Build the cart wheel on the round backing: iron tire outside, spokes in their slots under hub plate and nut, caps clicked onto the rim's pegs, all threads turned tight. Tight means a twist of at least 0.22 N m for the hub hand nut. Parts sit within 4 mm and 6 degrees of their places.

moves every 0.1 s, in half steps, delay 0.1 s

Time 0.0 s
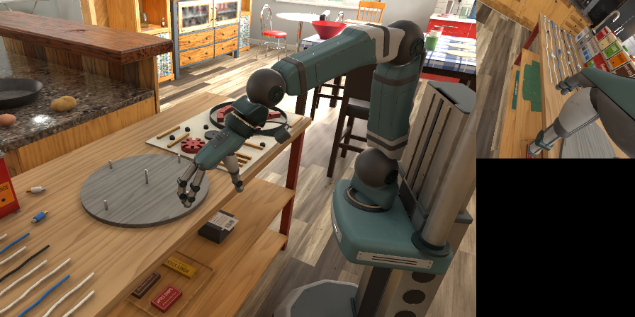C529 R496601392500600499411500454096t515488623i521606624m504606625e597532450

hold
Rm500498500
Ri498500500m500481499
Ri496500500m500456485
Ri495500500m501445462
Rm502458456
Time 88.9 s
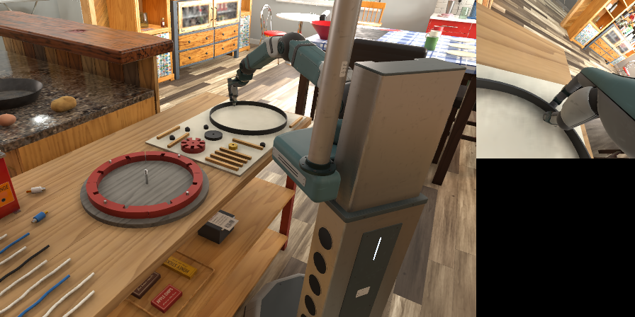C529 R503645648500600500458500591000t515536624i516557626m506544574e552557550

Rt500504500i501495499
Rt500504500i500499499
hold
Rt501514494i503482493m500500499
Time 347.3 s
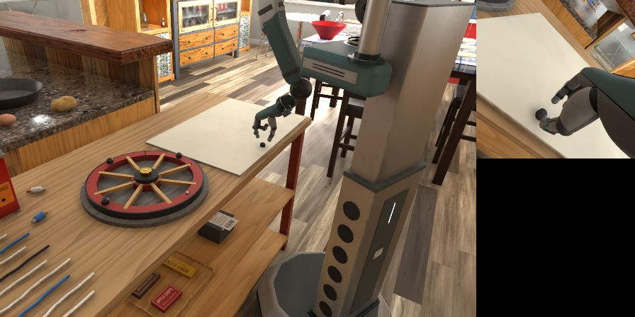C529 R534639543500600501413499550020t515523625i515571626m506544574e527507551

R500524500
R500526500
R498522499
R500518500
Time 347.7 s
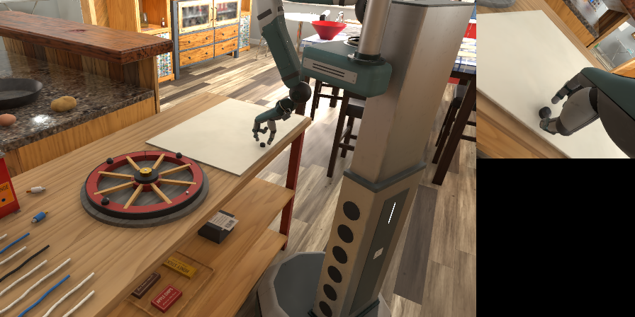C529 R534643543500600501413499550020t515523625i515571626m506544574e527511551

R500514500
hold
R500502500
Rt501506500i500494500
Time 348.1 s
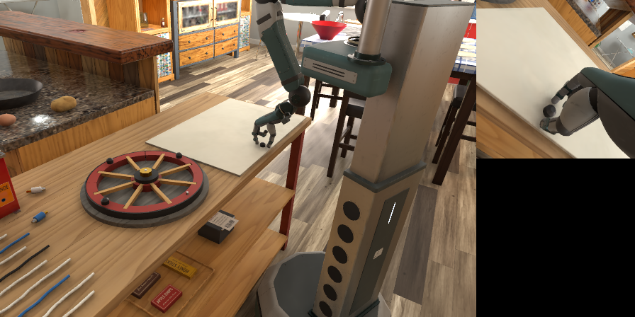C529 R534645542500600500413499550019t515523625i515571626m506544574e526514551

hold
Ri500494500
Rt500507500i500494500
Ri500494500
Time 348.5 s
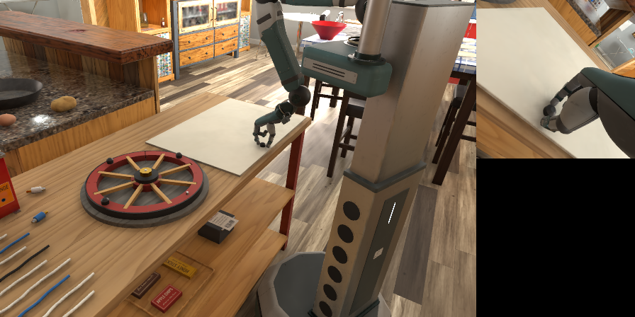C529 R534645542500600500413500550013t515526625i515565626m506544574e527514551

Rt500507499i500493499
Ri500497499
Rt500508498i501493498
Rt501514496i502487496m500500497
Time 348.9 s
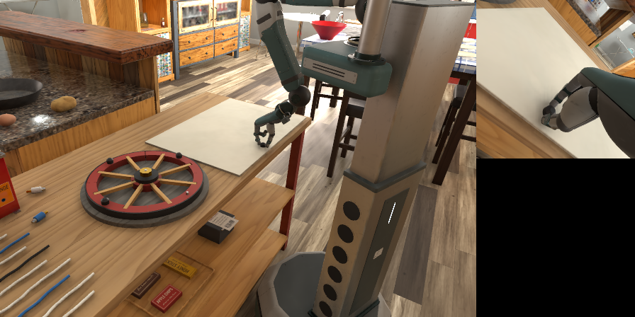C529 R534645542500600500413500550008t515529625i515562626m506544574e526514551

R499502502500500500500t501518494i503483494
Rm500500497
Rm500500497
Rm500500497
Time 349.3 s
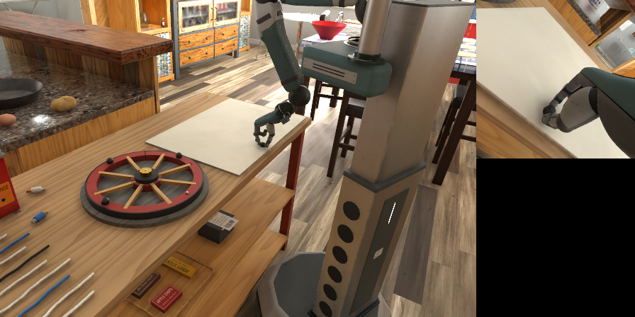C529 R533645543500600500413500550006t515531624i516560625m506544571e527514551

Rm500500497
hold
R500492500t502517495m500500497
R500474500
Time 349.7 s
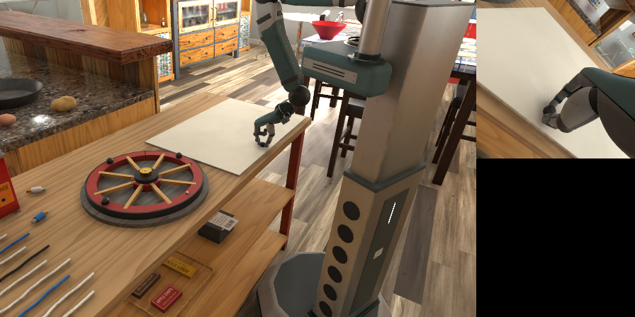C529 R533645543500600500413500550006t515531624i516561625m507544568e527514551

R501448498
R499424497m500500497
R486424476500490500500
R462442441500474500500
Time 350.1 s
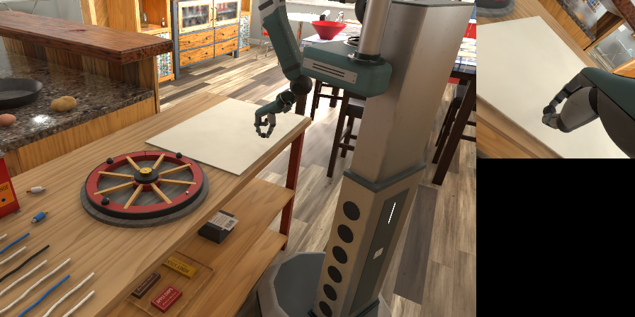C529 R533633542500600500413500549007t515531624i516561625m507544564e527503550

R444466411500462500500
R434486396500456500500
R432496390500456500500
R431500388498458499500
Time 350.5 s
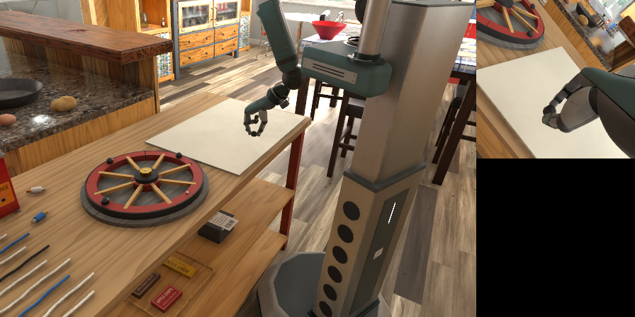C529 R521627524500600501403500523007t515531624i516561625m507544563e523492531

R429500387498462499500
R430500385499464502500
R430500385499466502500
R430500385499468502500
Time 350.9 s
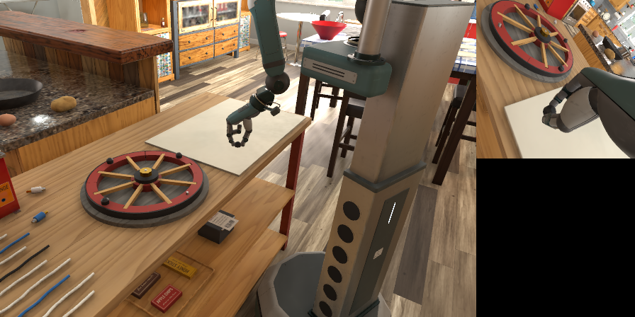C529 R507627501500600500400500496007t515531624i516561625m507544563e521488508

R432500386500472500500
R434500387498474499500
R433500389497478501500
R433500389499480502500
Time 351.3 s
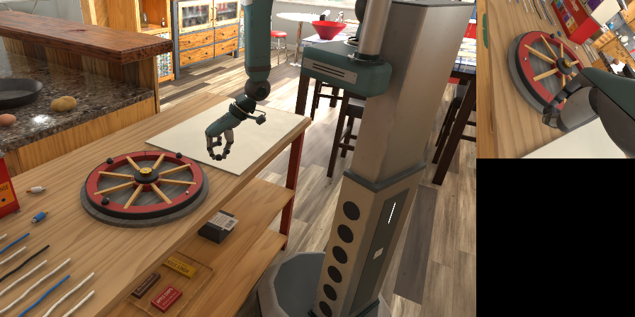C529 R492627478500600501403500476007t515531624i516561625m507544563e523486491

R433500389499480502500
R435498392500482500500
R446508407500486500500
R461524433499490502500
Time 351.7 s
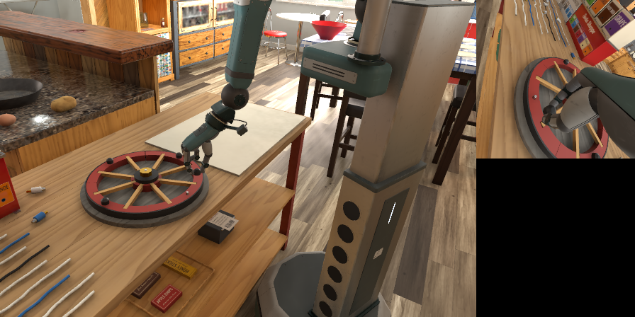C529 R478627456500600500407500462007t515531624i516561625m507544563e525489480

R478534461
R491534484
R500526496
R502514501500500500500
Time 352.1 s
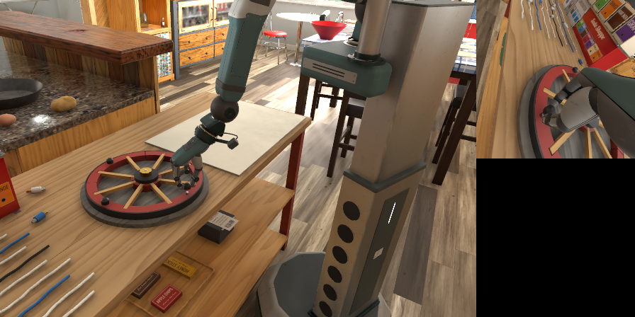C529 R474634449500600500409500459007t515531624i516561625m507544563e525497475

R502506501
hold
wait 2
R502502501t503517495m500501499
R501504503
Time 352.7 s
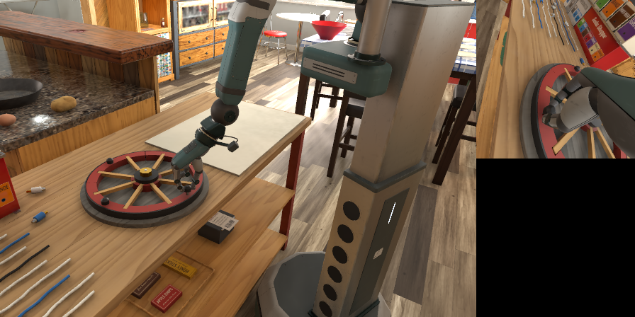C529 R474635449500600500409500459007t515531624i516561625m507544563e524499475

R501508503
R500510500
R500510500
R500508500
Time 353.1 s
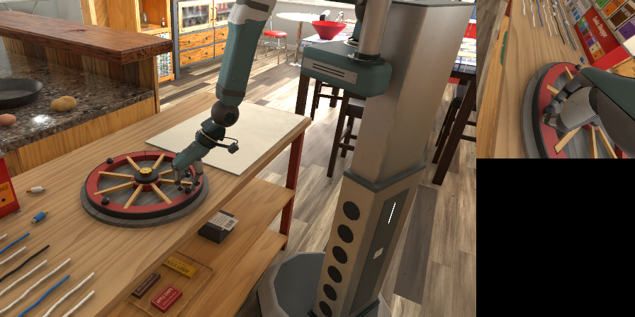C529 R474637449500600500409500459007t516531624i516561625m507545562e524501475

R502506501
hold
hold
hold
Rt501509498i501492498
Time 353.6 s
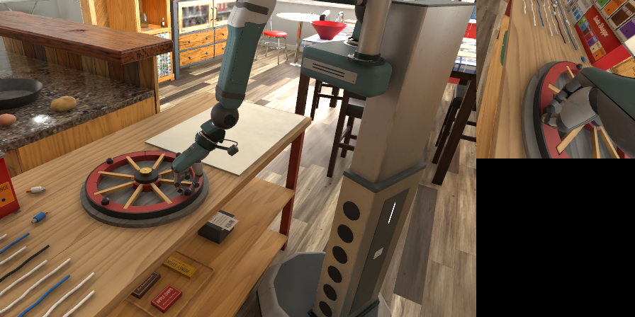C529 R474638449500600500409500459007t516531624i516561625m507545562e524502475

Rt500499500i500499500
Rt500498500i500502500
Rt500496500i500503500
Rt500495499i500506499m500500502
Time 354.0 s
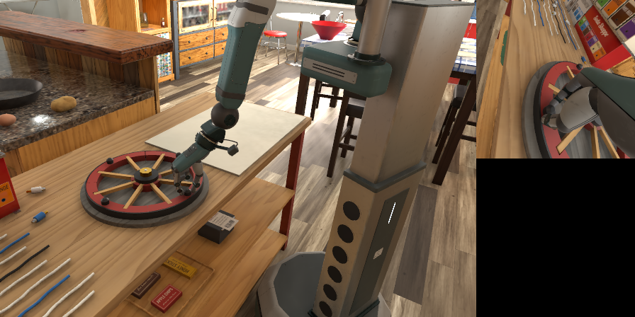C529 R474638449500600500409500459010t516529625i515563626m507545562e524502475

Rt500496500m500497504
Rt500498500m500500507
Ri500501500m500500506
Rt500501500m500500506
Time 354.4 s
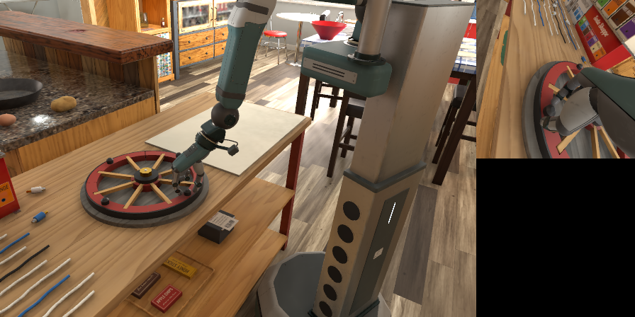C529 R474638449500600500409500459016t515525624i515568625m507544568e524502475

Rm499499505
hold
hold
R500490500
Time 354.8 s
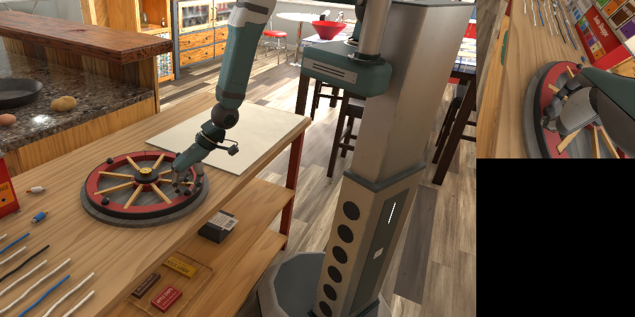C529 R474638449500600500409500459015t516526624i516569625m506543573e524502475

R500482500t500505500i500496500
R500478500
R501478503i499496500
R501486503t500504500i500496500
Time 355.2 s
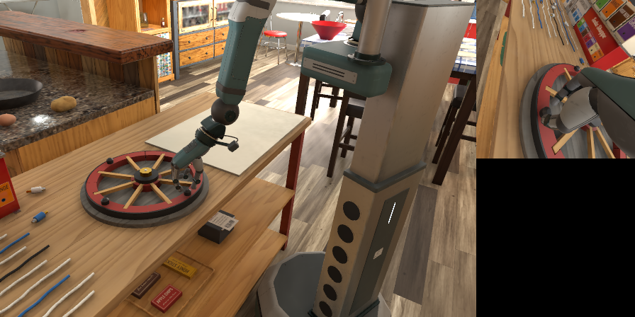C529 R474635449500600500409500459010t516530624i516566625m506543573e524499475

Rt499504500i500496500
Rt499504500i500495500
R500502500t499504500i500495500
R500508500t500504500i500495500
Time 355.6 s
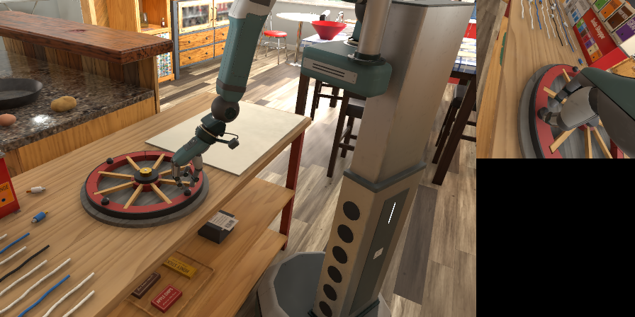C529 R474634449500600500409500459003t515534624i516561625m506543574e525497475

R500516500t500504500i500495500
R500522500t500505500i500495500m500500501
R500524500t500505500
R502530501t501507498i501494498m500500499
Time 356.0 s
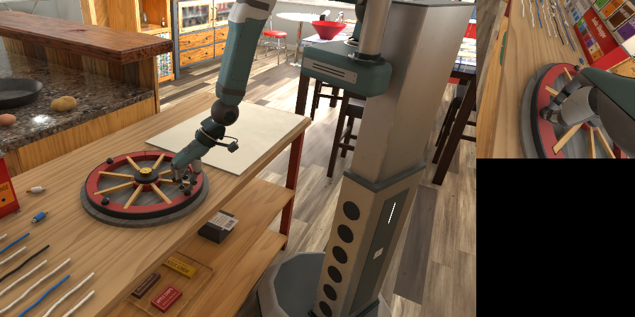C529 R474636449499600500409499459000t515537625i516556626m506543574e524500475

R502538501t501507497i501494497
R502542501m500500498
R504544502m500500498
R504544502
